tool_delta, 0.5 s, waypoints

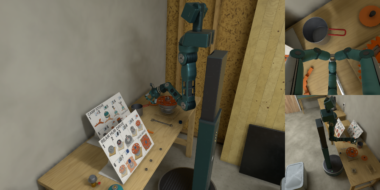R 49 833 1670, -37 84 40, 92 37 8, 13, tips 0 -15 135, 13 7 135, -13 7 135. Base. Camera 996, -1 42 91, 100 2 0

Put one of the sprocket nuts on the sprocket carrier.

R585624444461489552487t500503498i495497497m505497497 B500500500
